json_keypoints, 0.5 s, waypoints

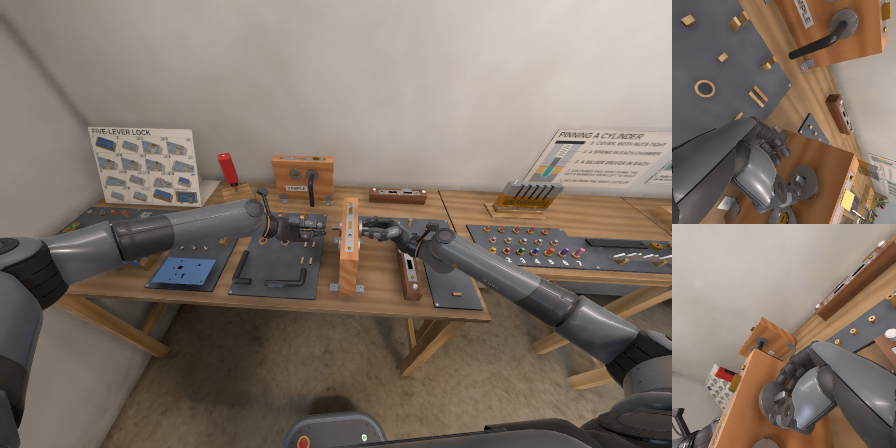R 591 -133 120, 14 99 -3, 96 -14 -26, 31, tips 16 21 124, 25 67 125, 6 69 125, -14 43 56. L 604 6 122, -10 -100 -1, -50 4 86, 37, tips 17 -20 123, 26 -74 124, 6 -73 125, -13 -40 67. Base. Camera 131 -6 612, 70 -5 -71, -7 -100 0
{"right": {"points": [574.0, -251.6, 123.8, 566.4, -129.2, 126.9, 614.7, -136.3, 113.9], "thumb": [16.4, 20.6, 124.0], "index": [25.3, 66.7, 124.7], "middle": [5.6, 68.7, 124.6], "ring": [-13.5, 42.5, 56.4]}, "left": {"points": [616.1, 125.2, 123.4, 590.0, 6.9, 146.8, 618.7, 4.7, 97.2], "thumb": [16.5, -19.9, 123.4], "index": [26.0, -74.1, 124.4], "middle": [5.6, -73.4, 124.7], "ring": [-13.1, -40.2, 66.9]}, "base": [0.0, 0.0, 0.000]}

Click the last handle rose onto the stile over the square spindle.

{"right": {"points": [574.5, -248.0, 123.9, 574.0, -126.7, 125.2, 608.2, -131.7, 115.9], "thumb": [18.6, 39.9, 119.8], "index": [24.3, 57.7, 122.0], "middle": [5.6, 61.0, 121.9], "ring": [-13.4, 42.6, 56.3]}, "left": {"points": [616.9, 125.1, 122.7, 589.4, 7.3, 147.1, 618.3, 4.3, 97.1], "thumb": [16.5, -19.3, 123.6], "index": [25.6, -74.2, 124.3], "middle": [5.6, -73.2, 124.5], "ring": [-13.2, -40.5, 66.1]}, "base": [0.0, 0.0, -0.001]}
